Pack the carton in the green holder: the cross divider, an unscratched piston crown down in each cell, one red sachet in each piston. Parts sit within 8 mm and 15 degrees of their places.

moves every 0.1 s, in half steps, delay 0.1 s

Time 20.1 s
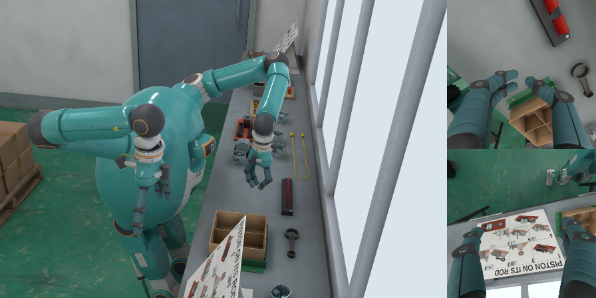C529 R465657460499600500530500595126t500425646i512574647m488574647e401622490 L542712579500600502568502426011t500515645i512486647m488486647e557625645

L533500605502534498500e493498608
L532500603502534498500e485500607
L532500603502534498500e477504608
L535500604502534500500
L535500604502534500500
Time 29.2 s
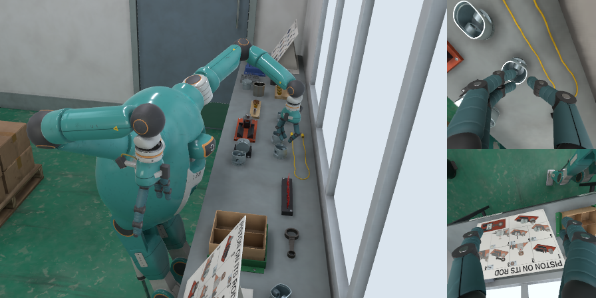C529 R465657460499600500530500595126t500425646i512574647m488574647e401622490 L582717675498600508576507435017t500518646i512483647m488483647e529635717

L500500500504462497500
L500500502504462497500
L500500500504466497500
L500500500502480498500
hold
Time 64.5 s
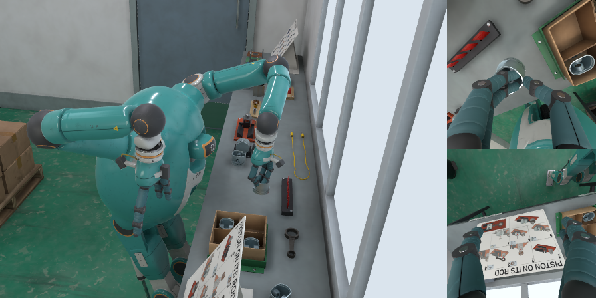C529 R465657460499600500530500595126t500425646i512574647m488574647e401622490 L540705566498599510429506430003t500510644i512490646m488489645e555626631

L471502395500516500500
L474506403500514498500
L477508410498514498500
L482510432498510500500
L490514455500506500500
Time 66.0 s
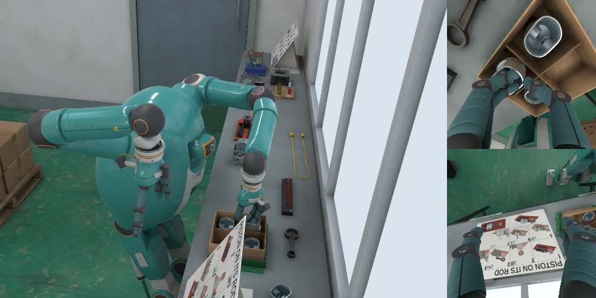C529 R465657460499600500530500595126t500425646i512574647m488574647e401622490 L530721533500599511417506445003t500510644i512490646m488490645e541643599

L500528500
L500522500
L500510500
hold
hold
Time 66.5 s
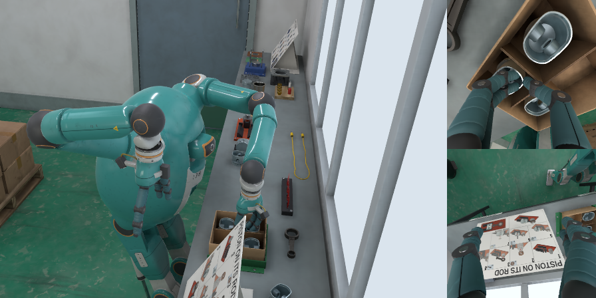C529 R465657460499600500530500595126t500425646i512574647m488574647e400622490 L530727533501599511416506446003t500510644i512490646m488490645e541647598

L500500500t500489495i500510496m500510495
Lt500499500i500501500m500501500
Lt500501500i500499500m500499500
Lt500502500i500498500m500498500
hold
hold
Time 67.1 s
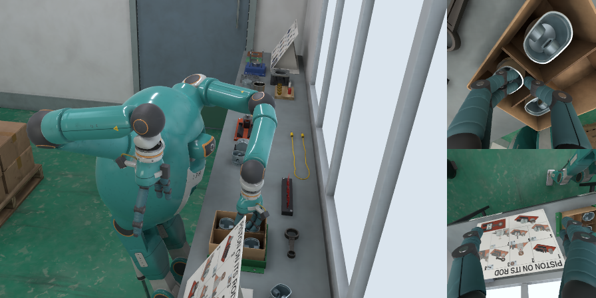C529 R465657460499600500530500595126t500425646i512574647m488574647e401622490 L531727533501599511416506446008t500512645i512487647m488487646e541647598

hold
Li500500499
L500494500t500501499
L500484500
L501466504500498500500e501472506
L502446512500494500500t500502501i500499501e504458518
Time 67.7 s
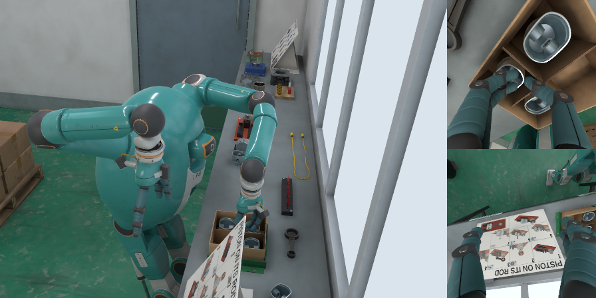C529 R465657460499600500530500595126t500425646i512574647m488574647e401622490 L530726533501599510416506446009t500513644i512487646m488486646e541646598

L505440538500486500500m500499501e520450540
L512446569498474500500t500502501i500499501e538444567
L517468593498468500500t500502501i500499500e546452586
L518484604500468500500e543460595
L519494606500468500500e535464596
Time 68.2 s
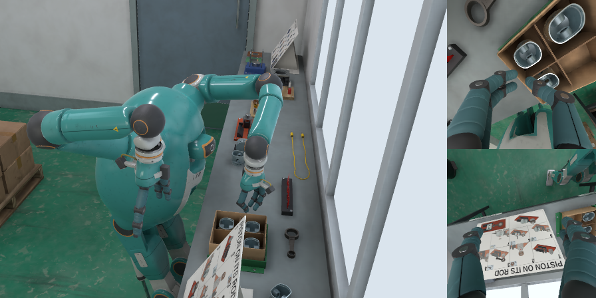C529 R465657460499600500530500595126t500425646i512574647m488574647e401622490 L533713547499600509427506432012t500515645i512486647m488485647e548633612

L517500607500466500500
L517500607500466502500
L517500609500468502500
L519502608500468500500
L519500606500468500500
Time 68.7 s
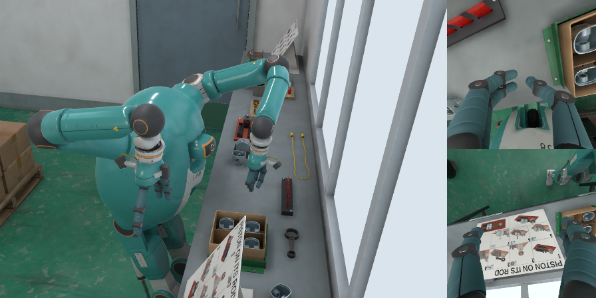C529 R465657460499600500530500595126t500425646i512574647m488574647e401622490 L538712576497600507451505413013t500516646i512485646m488485647e556625640

L517500607502468502500e496488605
L516500605502466502500e488490607
L516500605500466500500e479492610
L519500606500468500500
L519500606502468502500
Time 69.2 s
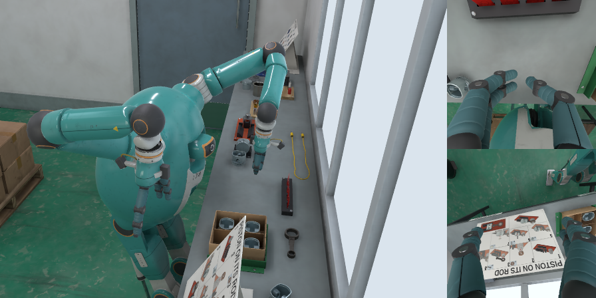C529 R465657460499600500530500595126t500425646i512574647m488574647e401622490 L543712605494600505481504402013t500516646i512485646m488485647e555623670

L517500607502468502500
L516500605502468502500
L517500607502468502500e435516602
L518502602502468502500
L517502593502472502500
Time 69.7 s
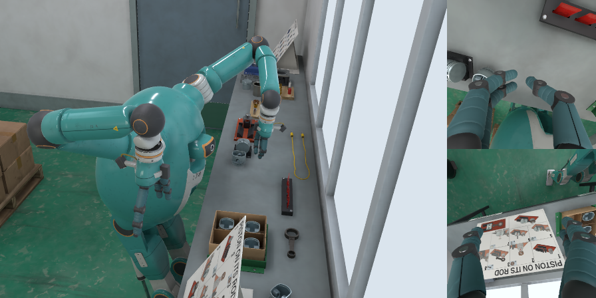C529 R465657460499600500530500595126t500425646i512574647m488574647e401622490 L549712635491600504512505401013t500516646i512485646m488485647e541627701

L512506575502478502500
L509506551502484500500
L506504529502490500500
L502502512
hold
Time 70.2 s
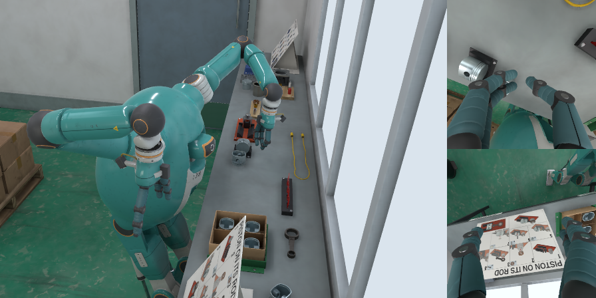C529 R465657460499600500530500595126t500425646i512574647m488574647e401622490 L552713652490599503530506405013t500516646i512485646m488485647e529632716

hold
hold
B499498504
B496491516
B493482531
B492476543
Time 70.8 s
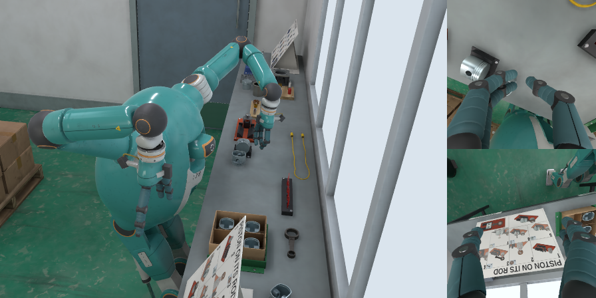C529 R467657460499600500528501596126t500425646i512574647m488574647e402622488 L550714654490599503532506406013t500516646i512485646m488485647e525632716

B491474546
L502500498 B492477541
B494484528
B498494512
hold
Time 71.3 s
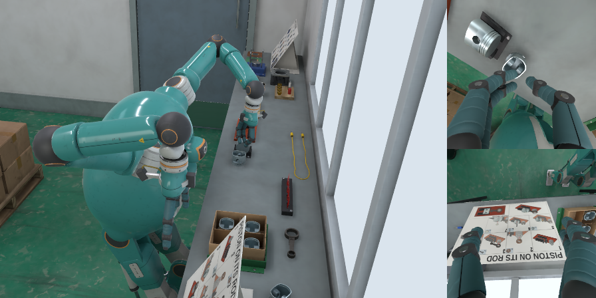C529 R480658451499600500514500599126t500425646i512574647m488574647e412622471 L534713656490599502546506411013t500516646i512485646m488485647e501632715

hold
hold
hold
hold
hold
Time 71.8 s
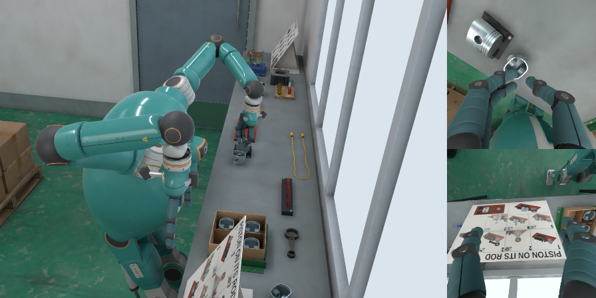C529 R480657452499600500514500599126t500425646i512574647m488574647e412622471 L534713656490599501546506412013t500516646i512485646m488485647e501632715

hold
hold
hold
L499518496t500502500i500498500m500498500
L501536494500498500500
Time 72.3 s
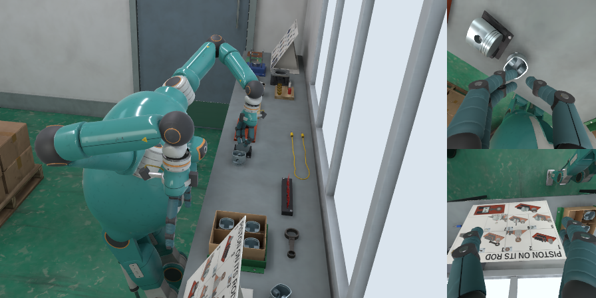C529 R480657452499600500514500599126t500425646i512574647m488574647e412622471 L534713656490599502546506412013t500516646i512485646m488485647e500632715

L503548494
L503552492500496500500
L501544494
L500532498
L500524500
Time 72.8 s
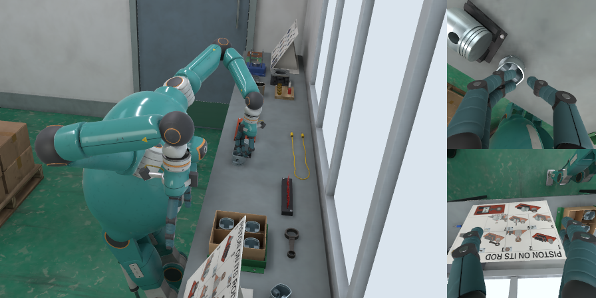C529 R480657452499600500514500599126t500425646i512574647m488574647e412622471 L534725654489599501548507413017t500518646i512483646m488484647e507634712

L500518500
L500510500
hold
hold
Lt500495500i500505500m500503501
hold
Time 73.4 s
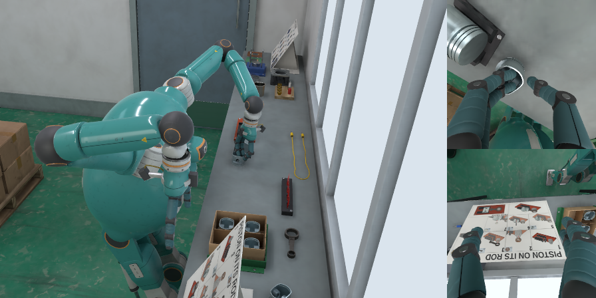C529 R480657452499600500514500599126t500425646i512574647m488574647e412622471 L534729654489599501548507413017t500518646i512483646m488484646e509635711

Lt500495500i500505500m500503501
Lt500495500i500505500m500503501
Lt500495500i500501500m500503501
Lt500495498i500504499m500502500
Lt500486492i500511495m500509496
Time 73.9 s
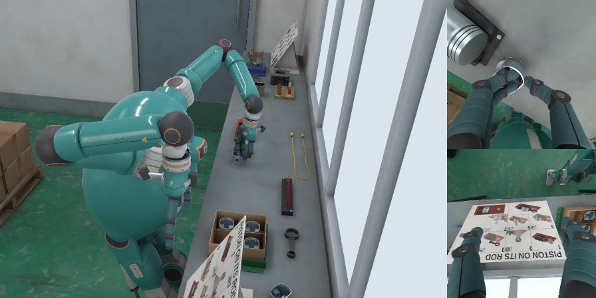C529 R480657452499600500514500599126t500425646i512574647m488574647e412622471 L534728654489599501548506413007t500512646i512488647m488488646e509635711

Lt500477487i500519491m500516493
Lt500476486i500519490m500517492
Li500519490m500517492
Li500519491
Lm500517493
L500490500
L500470500
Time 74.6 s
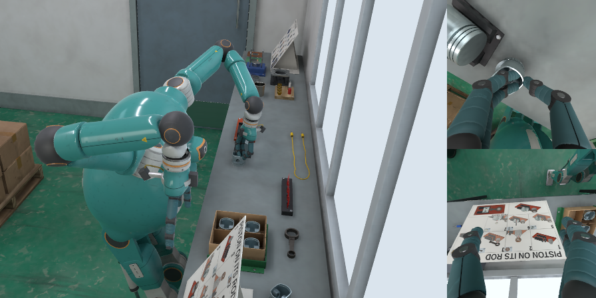C529 R480657452499600500514500599126t500425646i512574647m488574647e412622471 L534729654489599501548506413003t500510645i512490646m488489645e509635711

L500440498500494498500
L499412496500482498500
L497408478502472500500e480470501
L493422447502466500500e513464478
L491446418502464498500e542462456
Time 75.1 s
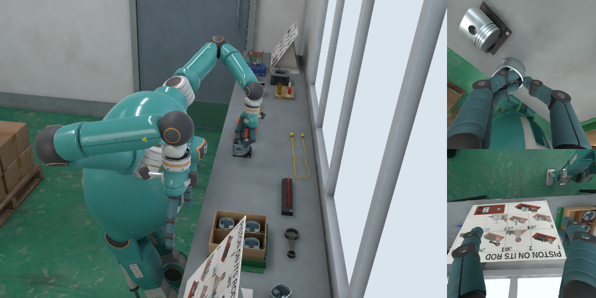C529 R480657452500600500514500599126t500425646i512574647m488574647e412622471 L534712652491600500558505419003t500509644i512490646m488489646e503631713

L488472401502462498500e562464441
L487490393500462500500e572464425
L487498393500462500500e571464413
L487500393500462498500e565466404
L487502393500462498500m500518491e559472403
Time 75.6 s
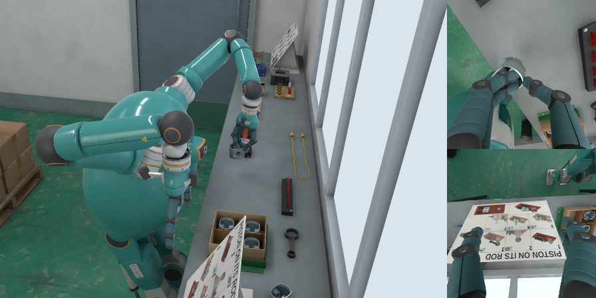C529 R480657452499600500514500599126t500425646i512574647m488574647e412622471 L531704626492600498583505444003t500509644i512490646m488489646e518621696

L487498391498462498500e548470396
L487500393498462500500e540474392
L487498393498464500500
L487498393498464498500
L487500393498462498500
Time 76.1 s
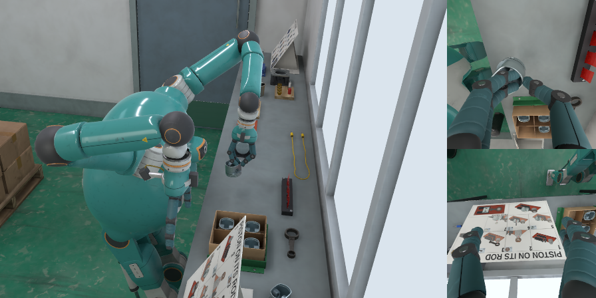C529 R480657452499600500514500599126t500425646i512574647m488574647e412622471 L526704596494600496597505476003t500509644i512490646m488489645e531613666

L487500393498462500500
L487500393498462500500e495488392
L489498392498464498500
L487498393498464498500
L487498391496462501500
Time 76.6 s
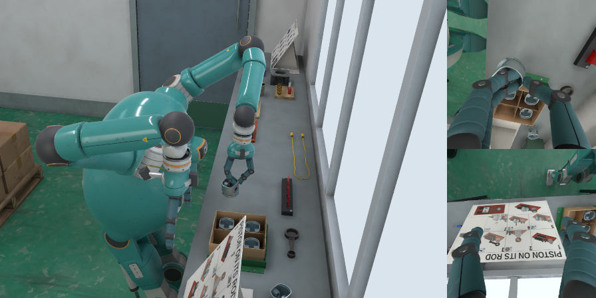C529 R480657452499600500514500599126t500425646i512574647m488574647e412622471 L523704567497600493599504511003t500509644i512490646m488489645e531610636

L487500393496462501500
L487500393498464500500
L488504397498466500500
L489508405496468501500
L492510424496474501500
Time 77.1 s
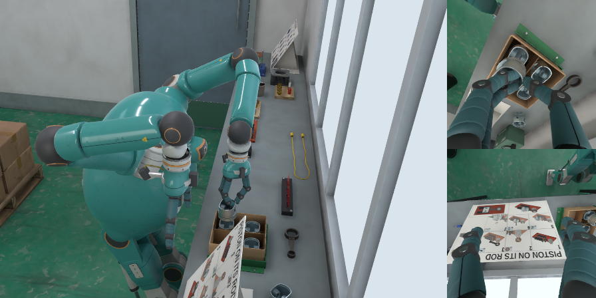C529 R480657452499600500514500599126t500425646i512574647m488574647e412622471 L519705537499600491590505544003t500509644i512490646m488489645e524614610

L495512448496482501500
L496512472498490500500
L499506490
hold
L502498500498500500500
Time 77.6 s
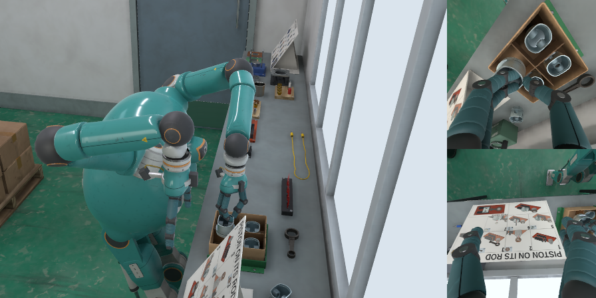C529 R480657452499600500514500599126t500425646i512574647m488574647e412622471 L517708525500600490582506557003t500509644i512490646m488489645e520619599

hold
L500512500
L500532498
L499552496500502498500
L500564498
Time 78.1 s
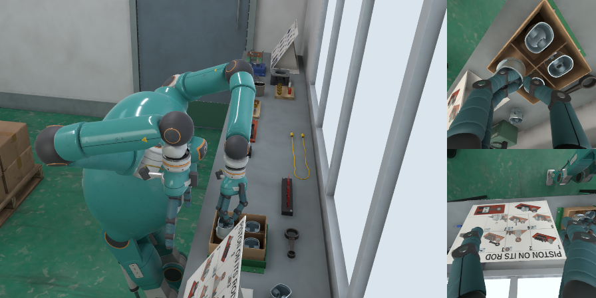C529 R480657452499600500514500599126t500425646i512574647m488574647e412622471 L517711524500599489582506557003t500509644i512490646m488489645e520620598

L500562500498502500500
L500548500
L500534500t500478488i500520490m500519491
L500524500
L500516500
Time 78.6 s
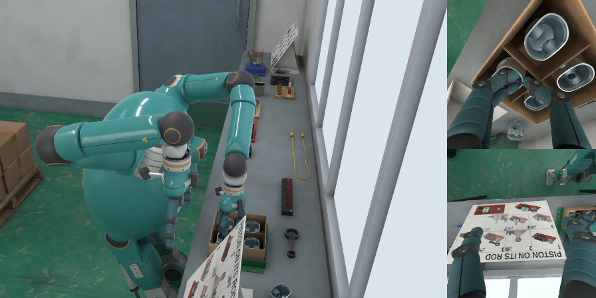C529 R480657452499600500514500599126t500425646i512574647m488574647e412622471 L517725524500599488583507555003t500510644i512490646m488489645e521628594

hold
hold
hold
Lt500488495i500510496m500510496
Lt500501500i500501500m500501500
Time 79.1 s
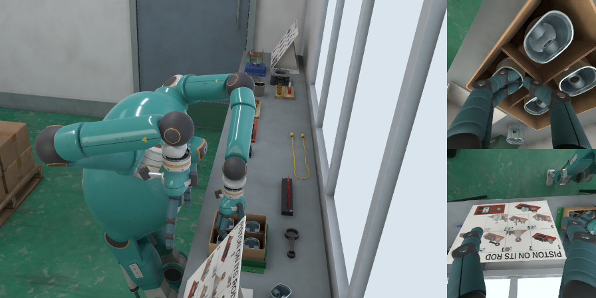C529 R480657452499600500514500599126t500425646i512574647m488574647e412622471 L517727524500599488583507555003t500510645i512490646m488489645e521629594

Lt500501500i500499500m500499500
Lt500502500i500497500m500497500
Lt500501499
hold
hold
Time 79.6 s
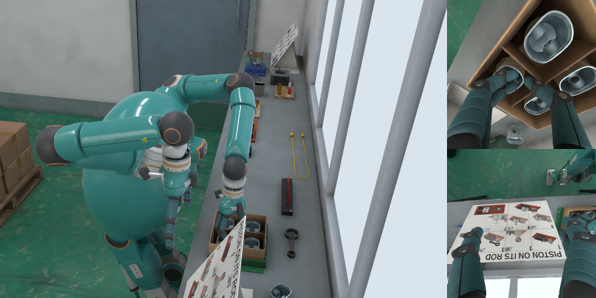C529 R480657452499600500514500599126t500425646i512574647m488574647e412622471 L517727524500599488583507555009t500513645i512487646m488486646e521629594

Lm500501500
L500494500m500502500
L500484500
L503468506502502500500t500501501
L508450515502504500500t500502501i500499500m500499500
L521444533502508500500t500502501m500498501
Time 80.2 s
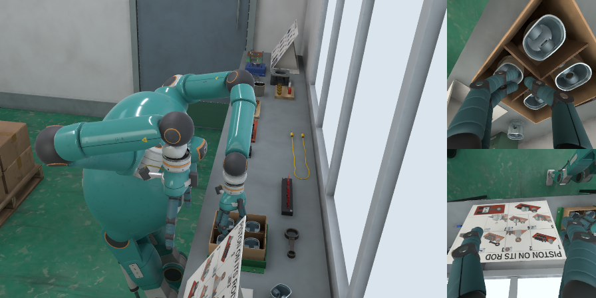C529 R480657452499600500514500599126t500425646i512574647m488574647e412622471 L517722525500599489584506555009t500513645i512486646m488487646e521627595

L537452562502514502500t500502500
L547470580503520504500
L555486589505520503500t500501500
L555496589504520501500
L553500590504520501500
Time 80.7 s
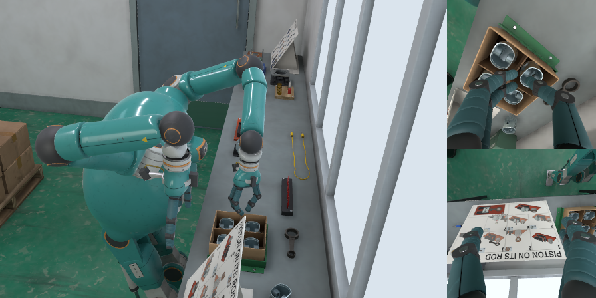C529 R480657452499600500514500599126t500425646i512574647m488574647e412622471 L529713543497600491591506542013t500516645i512486647m488486647e529620613

L553502590504520501500
L555502589503520504500
L555500589503522504500
L553500592505522503500
L553500590502520502500
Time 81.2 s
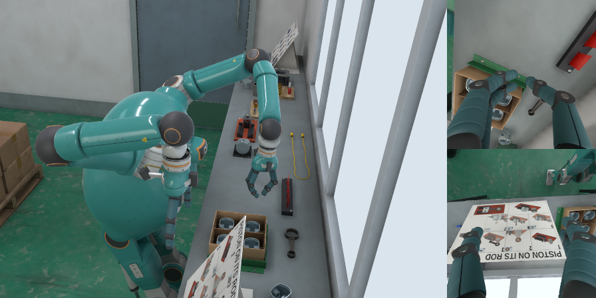C529 R480657452499600500514500599126t500425646i512574647m488574647e412622471 L544713568494600494597508523013t500516645i512486647m488486647e538621636

L555500589502520502500
L555500589503520504500
L554500587503520504500
L552502588502520502500e496512559
L553502590502520502500e494512555
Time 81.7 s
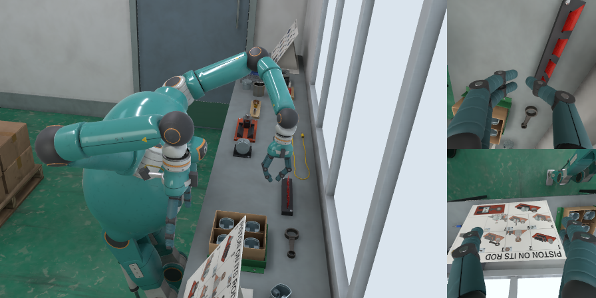C529 R480657452499600500514500599126t500425646i512574647m488574647e412622471 L559713592490599497599510504013t500516645i512486647m488486647e540625657

L552506586503520504500e495516549
L547516576503518504500
L536518560502514502500
L526516539502510500500
L513514520500506500500
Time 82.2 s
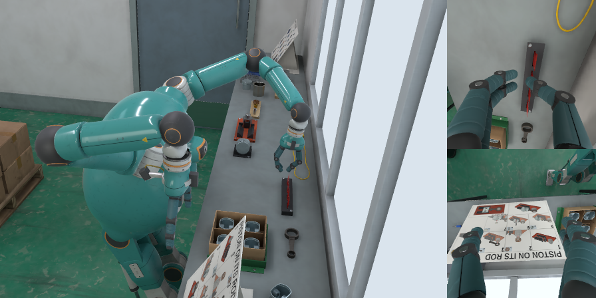C529 R480657452499600500514500599126t500425646i512574647m488574647e412622471 L572716612488599501599512489013t500516645i512486647m488486647e539630669

hold
hold
L500500500
hold
L506506501
L517516506502500500500
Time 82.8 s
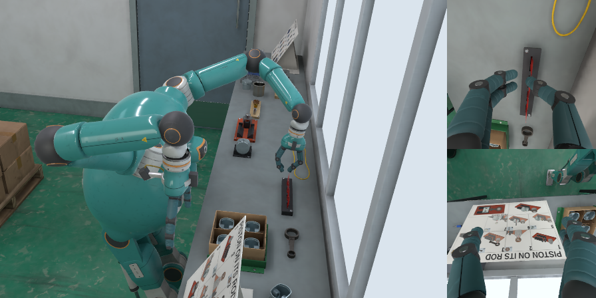C529 R480657452499600500514500599126t500425646i512574647m488574647e412622471 L573718614488599501598512487013t500516645i512486647m488486647e539631670

L521526507
L517532506
L511532505
L504524501
L500516500
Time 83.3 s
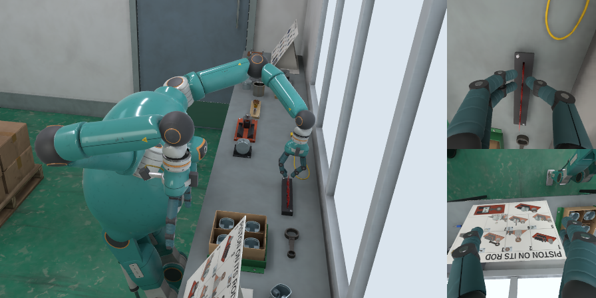C529 R480657452499600500514500599126t500425646i512574647m488574647e412622471 L577725616488599502598512487013t500516645i512486647m488486647e541636669

hold
L500502500
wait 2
Lt500496500i500505500m500505500
hold
Lt500496500i500505500m500505500
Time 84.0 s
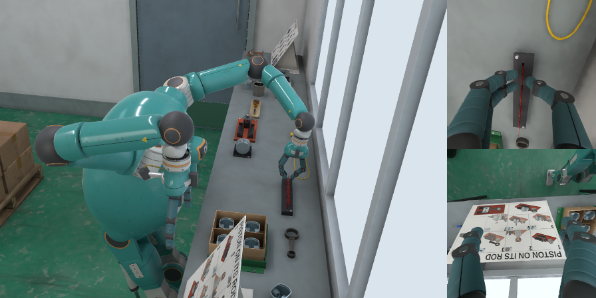C529 R480657452499600500514500599126t500425646i512574647m488574647e412622471 L577727616488599502598512487009t500514645i512488647m488488647e542637668

Lt500496500i500505500m500505500
Lt500496500i500505500m500505500
Lt500496500i500505500m500505500
L500488500t500499499i500501499m500501499
L500468500t500496498i500503498m500503498
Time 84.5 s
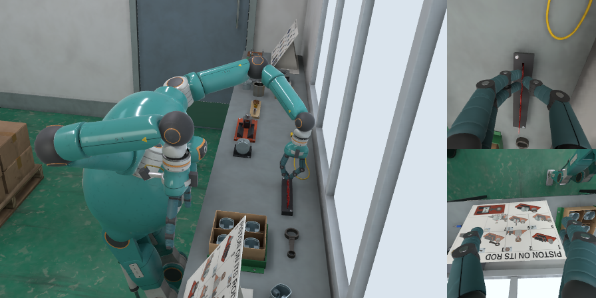C529 R480657452499600500514500599126t500425646i512574647m488574647e412622471 L577726616488599502598512487000t500510646i512493647m488493647e542637668

L497444496t500493496i500505497m500505497
L490420489500500502500t500492496i500506497m500506497
L476418469
L456438444502500502500t500493497e492458471
L441466425503500504500e498468458
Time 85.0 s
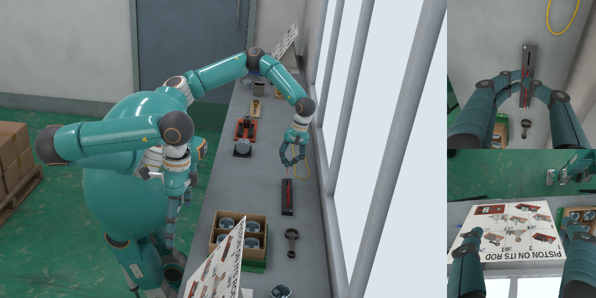C529 R480657452499600500514500599126t500425646i512574647m488574647e412622471 L573709611487599502598513487000t500509645i512494646m488494646e539629669

L436486418e503478449
L434496414
L434500414498500502500
L432500415
L432500417500500502500
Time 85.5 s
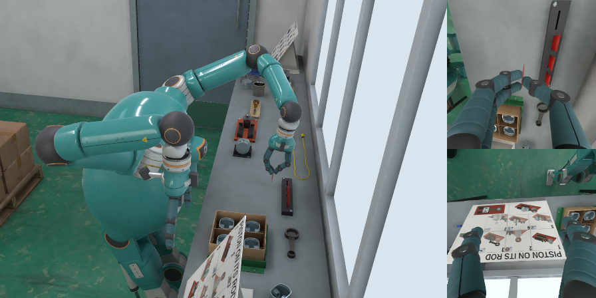C529 R480657452499600500514500599126t500425646i512574647m488574647e412622471 L555706588485599502598515487000t500509645i512494646m488494646e539623655

L434500414500500502500
L434500414
L434500416501498504500e491496422
L434498414e485494421
L434500414498500502500e481496422
